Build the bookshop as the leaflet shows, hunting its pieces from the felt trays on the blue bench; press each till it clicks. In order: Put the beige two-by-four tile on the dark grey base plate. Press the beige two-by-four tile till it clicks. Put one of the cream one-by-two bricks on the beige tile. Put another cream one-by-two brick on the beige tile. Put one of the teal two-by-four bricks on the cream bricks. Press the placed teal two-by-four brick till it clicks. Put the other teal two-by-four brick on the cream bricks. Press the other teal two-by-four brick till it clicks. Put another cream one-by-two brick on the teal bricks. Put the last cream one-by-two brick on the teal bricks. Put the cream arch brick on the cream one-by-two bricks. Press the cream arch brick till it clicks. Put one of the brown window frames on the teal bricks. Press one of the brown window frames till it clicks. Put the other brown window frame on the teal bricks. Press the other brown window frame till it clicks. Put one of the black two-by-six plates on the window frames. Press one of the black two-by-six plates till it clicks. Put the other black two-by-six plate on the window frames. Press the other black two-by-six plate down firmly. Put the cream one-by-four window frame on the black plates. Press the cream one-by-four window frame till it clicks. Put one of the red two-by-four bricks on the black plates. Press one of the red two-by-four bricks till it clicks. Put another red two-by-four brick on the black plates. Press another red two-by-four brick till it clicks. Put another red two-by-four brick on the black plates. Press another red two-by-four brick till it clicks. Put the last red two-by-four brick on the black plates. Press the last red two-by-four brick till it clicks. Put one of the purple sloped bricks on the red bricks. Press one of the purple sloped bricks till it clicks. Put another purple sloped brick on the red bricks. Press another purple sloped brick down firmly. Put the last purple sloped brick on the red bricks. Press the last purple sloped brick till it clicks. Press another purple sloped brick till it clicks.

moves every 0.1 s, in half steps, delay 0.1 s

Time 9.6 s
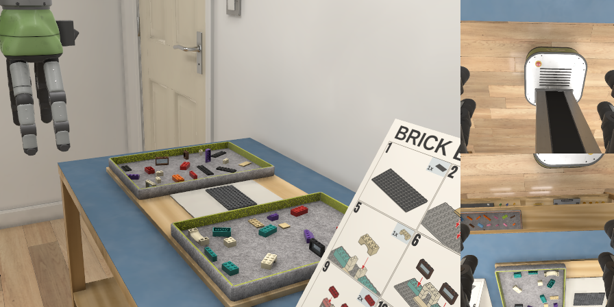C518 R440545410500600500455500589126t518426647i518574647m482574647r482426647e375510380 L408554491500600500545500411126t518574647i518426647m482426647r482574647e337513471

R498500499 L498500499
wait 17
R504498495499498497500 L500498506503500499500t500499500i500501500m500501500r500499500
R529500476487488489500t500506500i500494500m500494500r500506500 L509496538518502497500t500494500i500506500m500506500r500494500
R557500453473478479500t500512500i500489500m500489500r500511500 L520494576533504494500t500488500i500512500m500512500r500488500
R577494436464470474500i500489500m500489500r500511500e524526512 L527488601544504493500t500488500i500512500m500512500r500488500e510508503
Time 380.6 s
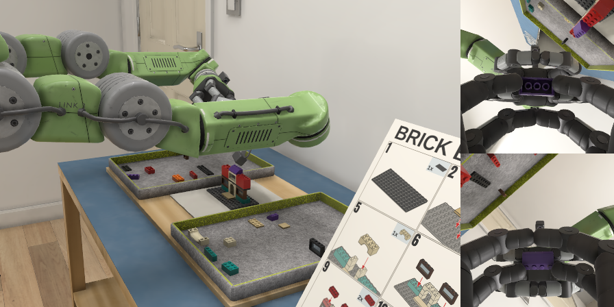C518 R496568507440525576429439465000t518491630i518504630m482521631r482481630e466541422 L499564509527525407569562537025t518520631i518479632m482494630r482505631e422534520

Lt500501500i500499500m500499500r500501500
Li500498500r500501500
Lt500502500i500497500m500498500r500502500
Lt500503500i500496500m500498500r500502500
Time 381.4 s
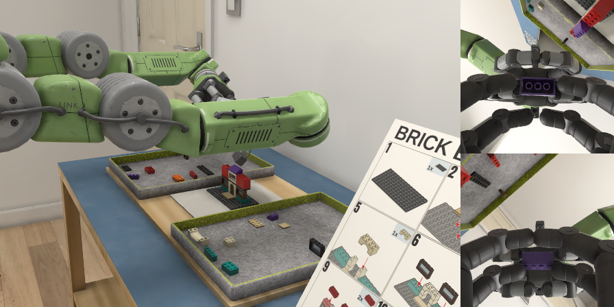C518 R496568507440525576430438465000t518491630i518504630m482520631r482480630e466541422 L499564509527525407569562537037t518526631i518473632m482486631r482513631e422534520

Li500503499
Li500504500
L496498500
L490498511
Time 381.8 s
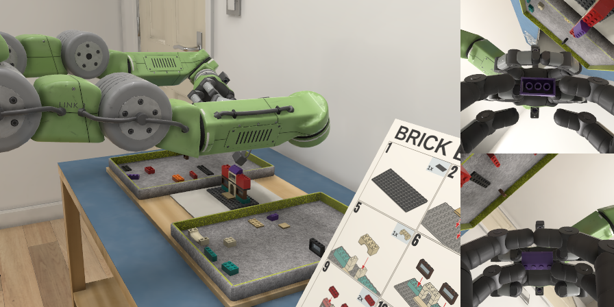C518 R496568507440525576430438465000t518491630i518504630m482520631r482480630e466541422 L499564509527525407569562537037t518526630i518473631m482475631r482524631e422534520

L484498523i500501500
L482498531
L483498529
L489500517
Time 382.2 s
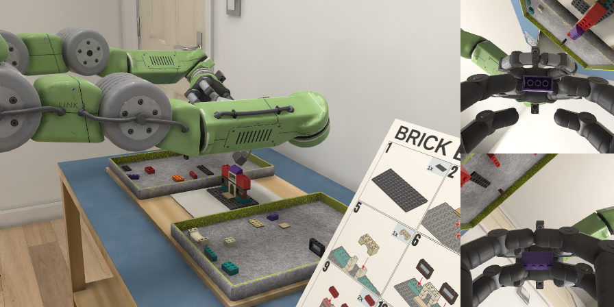C518 R496568507440525576429438465000t518491630i518504630m482520631r482480630e466541422 L496564514527525407569562537036t518526630i518474631m482475631r482525631e421533523

L494498504
hold
hold
hold
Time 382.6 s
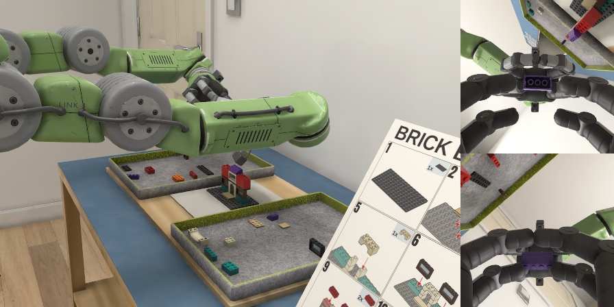C518 R496568507440525576430438465000t518491630i518504630m482520631r482480630e466541422 L495564515527525407569562537036t518526630i518474631m482475631r482525631e421532524

hold
hold
hold
hold
hold
hold
hold
hold
hold
hold
hold
Rt500502499
hold
hold
hold
hold
hold
hold
hold
hold
hold
hold
hold
hold
hold
Rt500501499
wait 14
Ri500497499
hold
hold
hold
R496498498487510498500 L489500508511494505500t500499501i500502500m500502500r500498500
R497500496471520494500 L477502518525486513500t500495501i500505500m500505500r500495500e463522481
R496502495453532491500e476502490 L460504529541474521500t500495500e441528465
R495504493441540488500 L449508534552468527500t500496500i500504500
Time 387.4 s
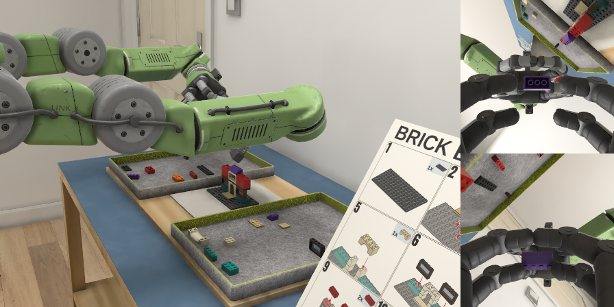C518 R496569507446533577427437475000t518491630i518504630m482520631r482480630e462542420 L494565518530534411565562545033t518525631i518476631m482476631r482523631e417534522

R495508493433546486500 L444516543559462530500t500499498i500503498m500503498r500497498
R497514492431548485500 L445524546560462531500t500501500i500501500m500501500r500500499
R501518494429546486500 L447532547562462532500t500501500i500502499m500502499r500498499
R501526494429546486500 L448540548562462532500t500498499i500505498m500505498r500496498
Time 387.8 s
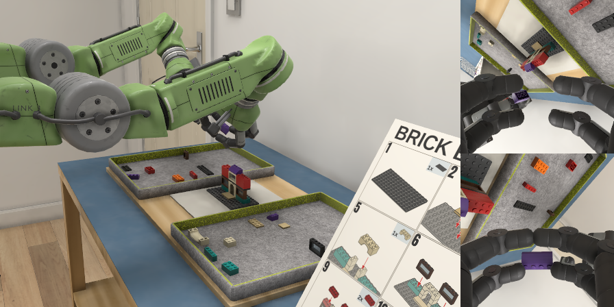C518 R496572506472569567422444526000t518491630i518504630m482520631r482480630e452541419 L483569527539570440537547580025t518521630i518480630m482480630r482519630e404539512

R500530496429548486500 L450546544560462533500t500498500i500500501m500499500r500501500
R498534495430548484500 L452546541556464531500i500499501r500502501
R498534495430546484500 L461538532544472523500m500497502
R499536493435542487500 L471530521532482516500m500499501
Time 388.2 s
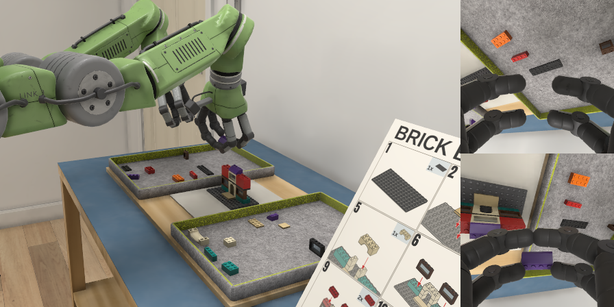C518 R497579504497595530434475571000t518491630i518504630m482520631r482480630e448534428 L473578538531594485506514599022t518520630i518481630m482481630r482519630e397545502

R498530495447534489500i500498498e512474573 L486518511515492510500
R500524496463524492500
R499512497480514494500 L499500497502500501500
Ri500498499
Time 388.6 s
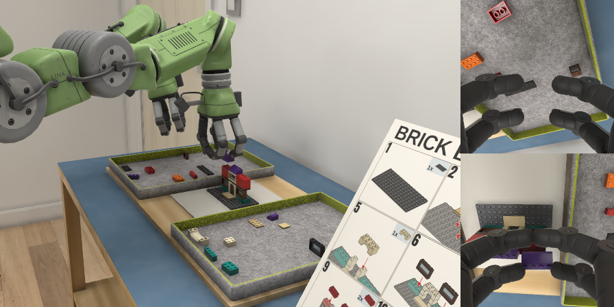C518 R497586502507599492453511588000t518491630i518504630m482520631r482480630e450528443 L469582542524597500497501600023t518520630i518481631m482480631r482520631e395549499

hold
hold
hold
R499500497i500498499
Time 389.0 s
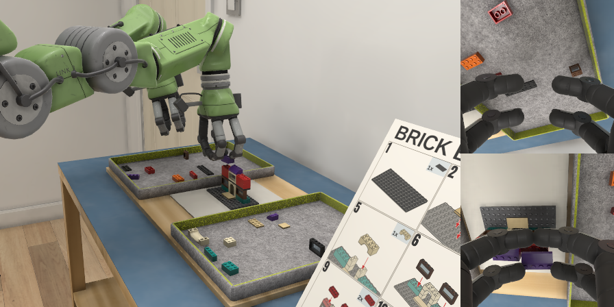C518 R497586502508599488456514589000t518491630i518504630m482520631r482480630e450527444 L469582541525597501497500600023t518520630i518481631m482480631r482520631e395549499

L500500500
L501500498
hold
hold
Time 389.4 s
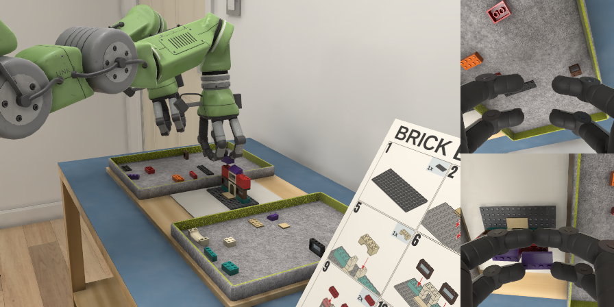C518 R497586502508599489456514589000t518491630i518504630m482520631r482480630e450527444 L469582542524597501497500600023t518520630i518481631m482480631r482520631e395549499

hold
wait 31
R501506494
R501514489500498500500
R500512491
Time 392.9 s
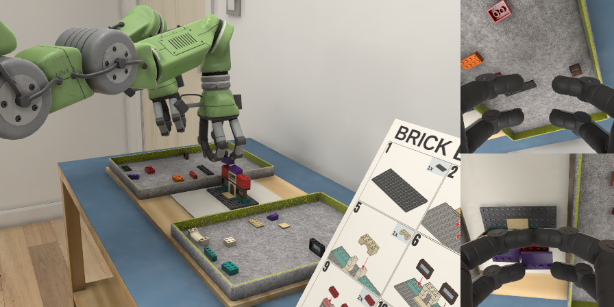C518 R497587501508599488456514589000t518491630i518504630m482520631r482480630e450527444 L469582541524597501497500600023t518520630i518481631m482480631r482520631e395549499

hold
R500500496
R502500496
hold
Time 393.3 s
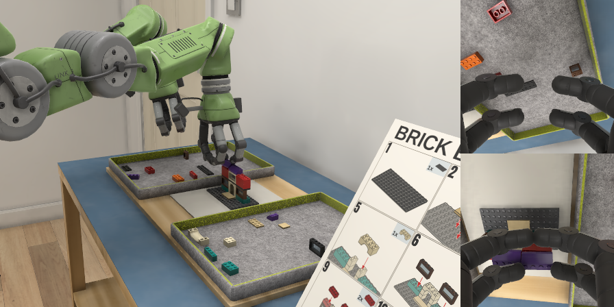C518 R497588501508599489455514588000t518491630i518504630m482520631r482480630e450528443 L469582541524597501497500600023t518520630i518481631m482480631r482520631e395549499

R499500497
hold
hold
hold
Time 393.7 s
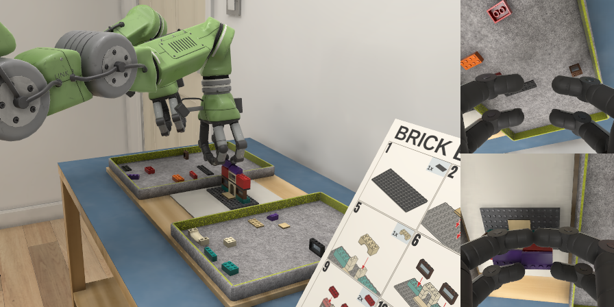C518 R498588501508599489455514588000t518491630i518504630m482520630r482480630e450529443 L469582541524597501497500600023t518520630i518481631m482480631r482520631e395549499

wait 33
Rt500499500i500502500m500498499r500502499
Rt500491502i500512501m500502500r500498500
Rt500485501i500520501m500504500r500496500
Rt500485502i500520501m500505501r500495501
Rt500491500i500513500m500504500
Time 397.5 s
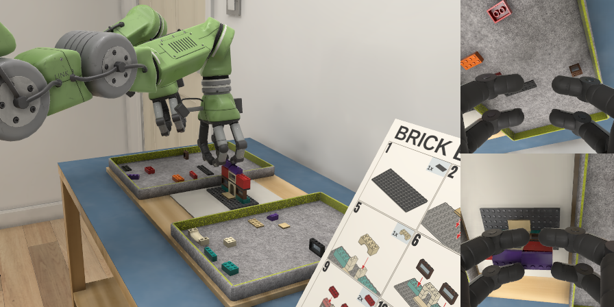C518 R497588501508599489455514588014t518483631i518513631m482521630r482479630e450529443 L469582541524597501497500600023t518520630i518481631m482480631r482520631e395549499

Rm500502500r500498500
Rt500500499i500501500
hold
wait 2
R499492497
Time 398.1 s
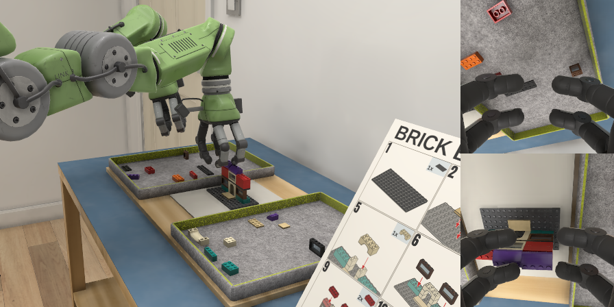C518 R498588501508599489455514588034t518475631i518525631m482525631r482475630e450529443 L469582541524597501497500600023t518520630i518481631m482480631r482520631e395549499

R499484497t500502500i500498500m500498500r500501500
R499486497507500504500t500506500i500495500m500495500r500505500
R497494496513498509500i500495500
R498500495515498510500i500495500m500495500r500505500
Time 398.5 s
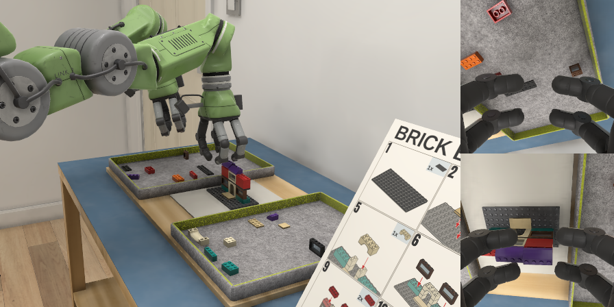C518 R497586501507599490455512588030t518477631i518523631m482523631r482476630e450528443 L469582541524597501497500600023t518520630i518481631m482480631r482520631e395549499

R500500496514498512500t500502500i500495500m500495500r500505500
R499500497510498507500i500495500m500495500r500505500
Rt500502500i500495500m500495500r500505500
R498500499502500501500t500503500i500495500m500495500r500505500
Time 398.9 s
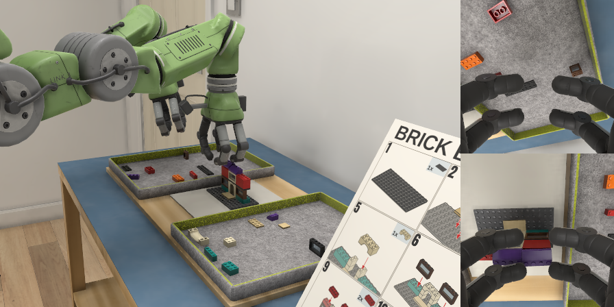C518 R497586501500600499453501588020t518481631i518517631m482517631r482482630e451529439 L469582541524597501497500600023t518520630i518481631m482480631r482520631e395549499

Rt500504500i500495500m500495500r500505500
Rt500504500i500495500m500495500r500505500
Rt500504500i500495500m500495500r500505500
Rt500504500i500495500m500495500r500505500
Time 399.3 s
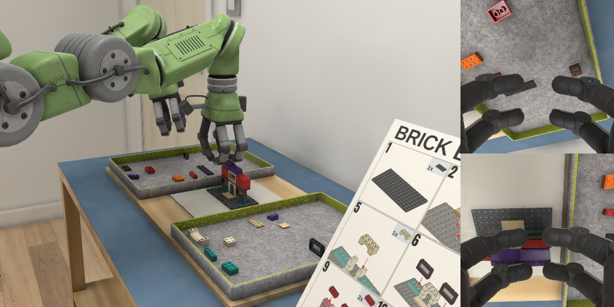C518 R497587501500600500453500588011t518485631i518512631m482512631r482488630e451529439 L469582541524597501497500600023t518520630i518481631m482480631r482520631e395549499

Rt500504500i500495500m500495500r500505500
R497506496t500505500i500495500m500495500r500505500
R497516496t500505500
R496524494t500505500
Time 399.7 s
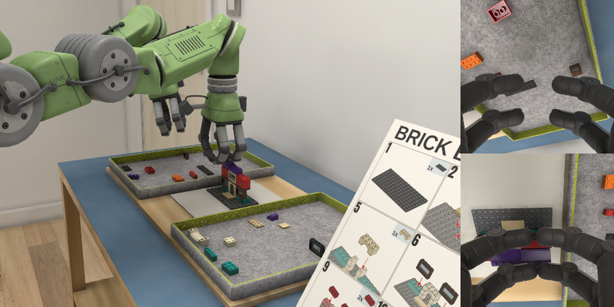C518 R497587501500600500453500588000t518490631i518506631m482507631r482493631e451529439 L469582541524597501497500600023t518520630i518481631m482480631r482520631e395549499

R495530493t500501499i500498498m500498499r500502499
R495530493t500502498i500495497m500495498r500504499
hold
R496512494m500496500r500503501
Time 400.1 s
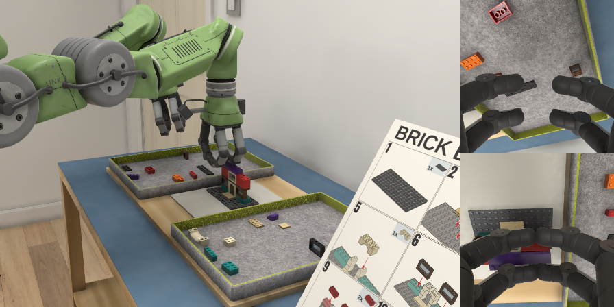C518 R497588501501600502453499588000t518492631i518505631m482506629r482494628e451531438 L469582541525597501497500600023t518520630i518481631m482480631r482520631e396549499

R499494497
R500488500496488503500t500501499i500498499m500499501r500501501
R501490503499474502500t500498499i500503499m500503500r500496501
R501492507500456500500t500495500i500507500m500507500r500493500
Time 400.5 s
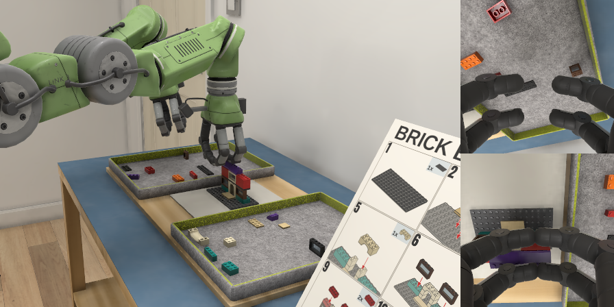C518 R497588501500600500451500587000t518492631i518505631m482506630r482494630e451530439 L470583542524597501497500600023t518520630i518481631m482480631r482520631e396550499

R502492510500438500500i500507500m500507500
R503492513500424500500
R504496513500416500500i500503500
R503496513500412500500
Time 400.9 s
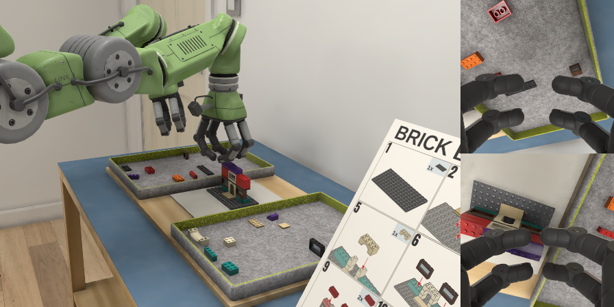C518 R498586503500600500420500561008t518488631i518511631m482513630r482487630e452530441 L469582541524597501497500600023t518520630i518481631m482480631r482520631e395549499

R502496510500410500500m500499500
R501498507500410500500r500501500
R500500504500412500500
R501500503503420499500
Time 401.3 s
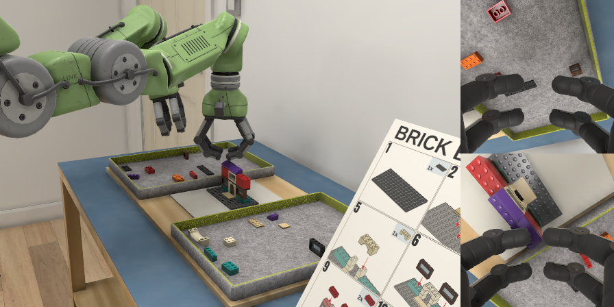C518 R499586506500600499400500502010t518487631i518513631m482513630r482487630e454531444 L469582541524597501497500600023t518520630i518481631m482480631r482520631e395549499

R502500501503432499500
R501506498500456500500
R499514497500476500500
R499518497
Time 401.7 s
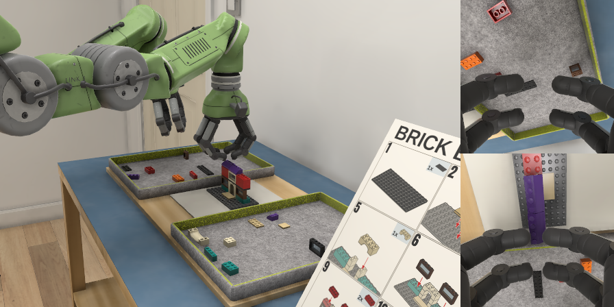C518 R499587507500600500410500456010t518487631i518513631m482513630r482488630e454534444 L469582541524597501497500600023t518520630i518481631m482480631r482520631e395549499

R498520495t500502500i500498500m500499500r500501500
R496522494t500502499i500497499m500497499r500502499
R495532493t500504498i500495499m500495498r500505498
R495534493
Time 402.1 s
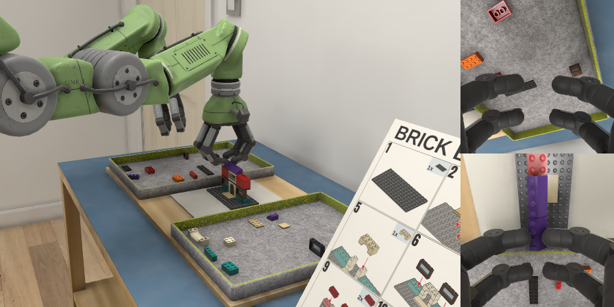C518 R499590507500600500412501453009t518487631i518512629m482512630r482488630e454536444 L469582541525597501497500600023t518520630i518481631m482480631r482520631e395549499

Rt500503499i500497501r500503499
R500514496t500502499i500499502m500501500r500499500
R501500498t500501500i500500502m500503501r500497501
R503488499t500499500i500501502m500504501r500496501
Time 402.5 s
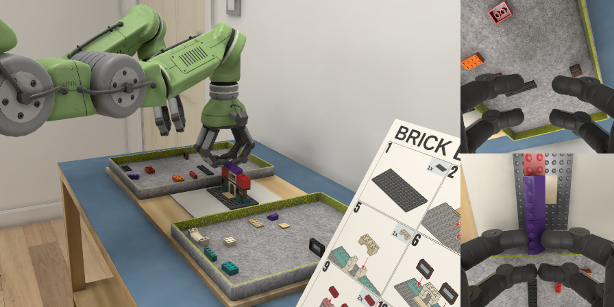C518 R499591506501600500412501453009t518486630i518511626m482508629r482492629e454536444 L469582541525597501497500600023t518520630i518481631m482480631r482520631e396549499

R503478499t500498500i500502502m500504501r500496501
R501466498t500497500i500503501m500504501r500496501
R496460498t500495501i500507502m500508501r500492501
R496464498
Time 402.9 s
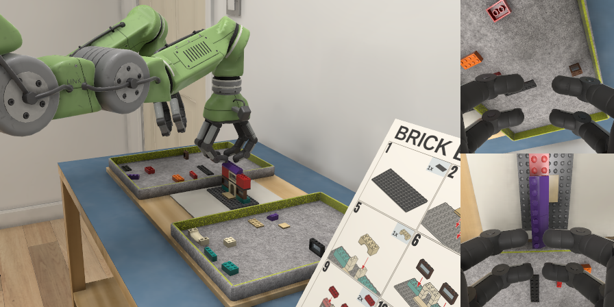C518 R499587507500600500412500453013t518485630i518513628m482512630r482488630e454534444 L470582542524597501497500600023t518520630i518481631m482480631r482520631e396549499

R496470498t500497500m500506500
R499480497i500502501m500503500r500497500
Ri500501501
Ri500501501
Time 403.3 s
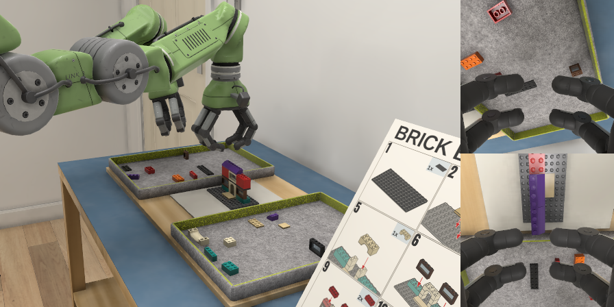C518 R499581507500600500412500453023t518481631i518519629m482519630r482481631e454531445 L469582541524597501497500600023t518520630i518481631m482480631r482520631e395549499

hold
Lt500502500i500498500m500499500r500501500
R503496486501506498500 L494496490500512500500t500507500i500493500m500493500r500507500
R508494468503514499500 L490494479502530501500t500513502i500487501m500488501r500512501
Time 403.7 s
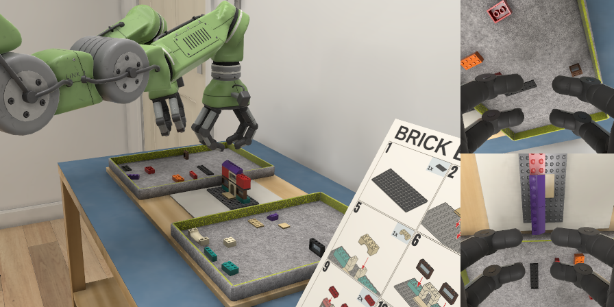C518 R499581507500600500412500453024t518480630i518520630m482520630r482480630e454531445 L469582541524597501497500600025t518521630i518480631m482480631r482520631e395549499

R516490443506526501500 L483494464502554501500t500514506i500483508m500483508r500517508
R522488422509536500500 L480494451503572499500t500515513i500481515m500481515r500519515
R529488405510544498500 L476502445503582499500t501513513
R532490395510548498500 L475512444503586499500t501508509i500492508m500492508r500508508
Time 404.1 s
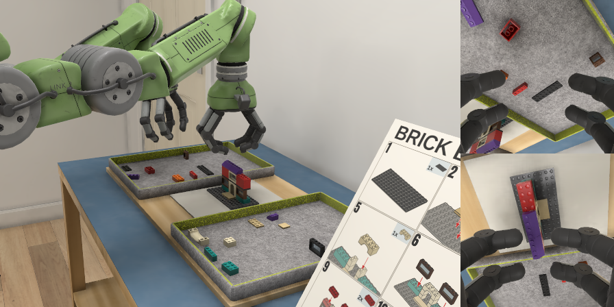C518 R503579495501600505404503472024t518480630i518520630m482520630r482480630e453533436 L466581534523597493537498593063t518538640i518460642m482460642r482540642e393549497

R533492391511550501500 L474522446502584501500
R533496391511552501500 L476530447502580501500
R534500394511552501500 L482530457502566501500
R533504391510552498500 L484524469502550501500t500502500
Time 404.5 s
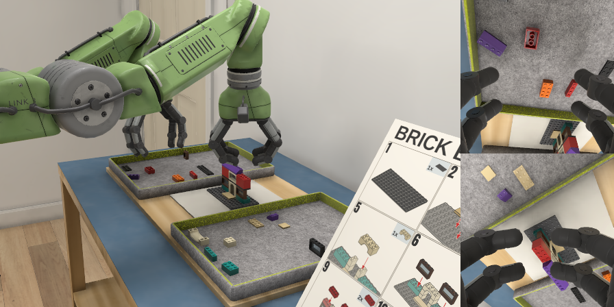C518 R510578473504599512400504508024t518480630i518520630m482520630r482480630e450537421 L461587523516597483582497557073t519543646i518455646m482455646r482545646e390551494

R532508393510552498500e484538447 L491514482500528500500e493486492
R533512393509550500500e484538453
R531514401509546500500
R527514413509542500500
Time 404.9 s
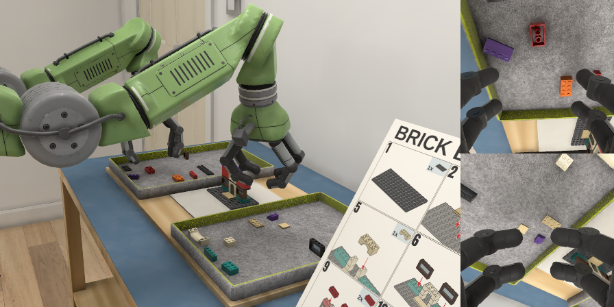C518 R517580452510598518410502543024t518480630i518520630m482520630r482480630e446543409 L459589520512597481591497542074t519545646i518455646m482455646r482545646e389550493

R519512433505532498500
R512510455503522499500
R506504476503512499500
hold
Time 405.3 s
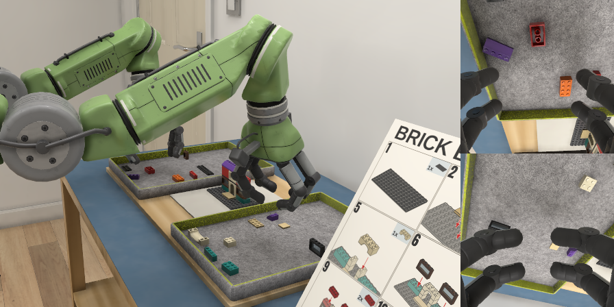C518 R521582439514597519421500561024t518480630i518520630m482520630r482480630e443545404 L459589520512597481590497543074t519545646i518455646m482455646r482545646e389550493

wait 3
R498500499
hold
L497498501
hold
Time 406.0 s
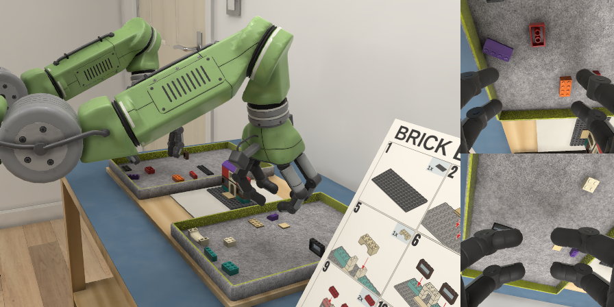C518 R521582439515597520421500561024t518480630i518520630m482520630r482480630e443546403 L459589520512597481590497543074t519545646i518455646m482455646r482545646e389550493

hold
hold
L497510496
L498522495
L498528495
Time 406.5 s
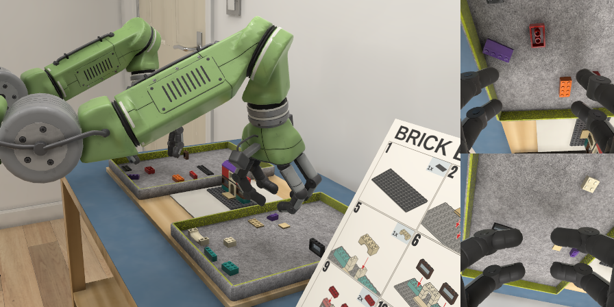C518 R521582439515597520421500561024t518480630i518520630m482520630r482480630e443546403 L459590520512597481590497543074t519545646i518455646m482455646r482545646e389551493

L499526497501500498500
L498522499
L500518500
L510508503
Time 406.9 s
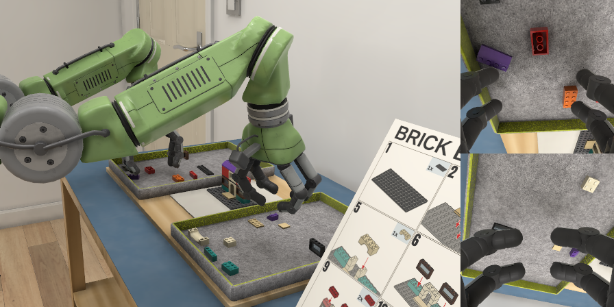C518 R521582439515597520421500561024t518480630i518520630m482520630r482480630e443546403 L459595519513597481590497543074t519545646i518455646m482455646r482545646e388554492

L519504503
L524502506
L529502506i500505501
L530502507i500507501
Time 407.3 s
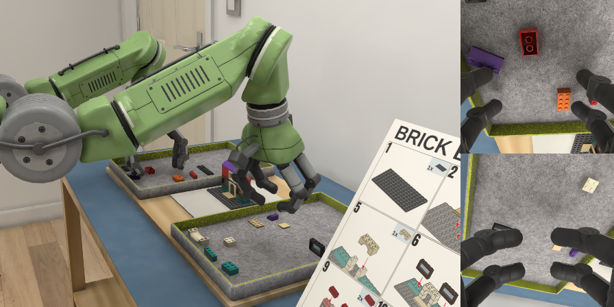C518 R521582439515597520421500561024t518480630i518520630m482520630r482480630e443546403 L462596520512597481590497543079t519545646i518450646m482455646r482545646e391554494

L529502506i500509501
L524502506i500508501
L522500505i500509501
L512488504i500508500
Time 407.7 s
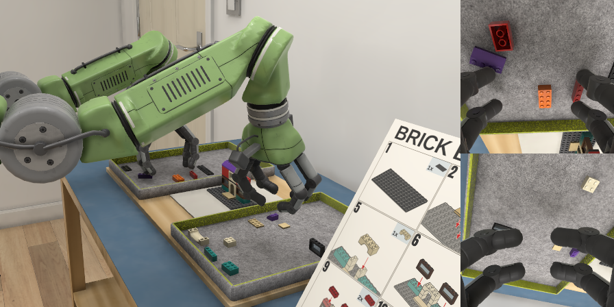C518 R521582439515597520421500561024t518480630i518520630m482520630r482480630e443546403 L468596522512597481590497543077t519545646i518453646m482455646r482545646e396553496

L500472500i500507500
L495462497i500501500
L493464496i500496500
L495478497
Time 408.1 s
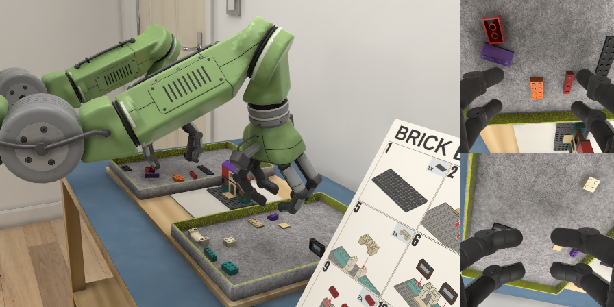C518 R521582439515597520421500561024t518480630i518520630m482520630r482480630e443546403 L470592522513597481590496543069t519545646i518460647m482455646r482545646e397551497

hold
Li500498500
hold
L496498500500502500500t500497498i500503496m500504496r500496496
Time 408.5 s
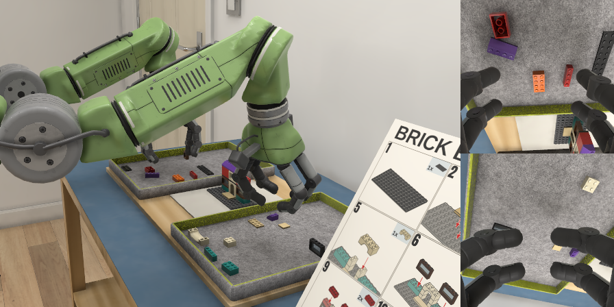C518 R521582439515597520421500561024t518480630i518520630m482520630r482480630e443546403 L469589522513597481590496543073t519545646i518456647m482455646r482545646e397550497

L486496497499512502500t500492492i500509489m500510489r500490489
L471498494497526501500t500489488i500512485m500513485r500487485
R498498499 L457510491495538502500t500488487i500511488m500511488r500489488
L451520491492544503500t500491491i500503493m500503493r500497493e482488495
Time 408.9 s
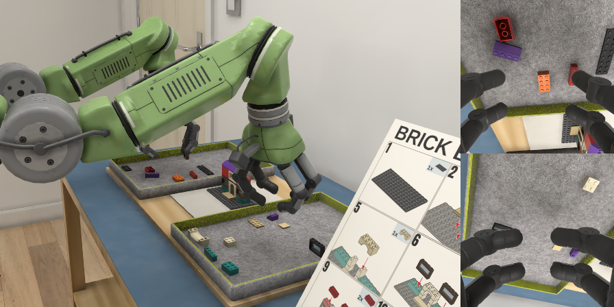C518 R521582439515597520421500561024t518480630i518520630m482520630r482480630e442546403 L467589521511597479594497535057t519538640i518465637m482465637r482535637e396549497

Re504504502 L457526491492538503500i500503498m500503498r500497498e486488497
Re504510502 L471522496495528502500t500498501i500500499m500503499r500497499e490494497
L484516496t500504507i500504498m500507498r500493498
Lt500505504i500502500m500501500r500499500
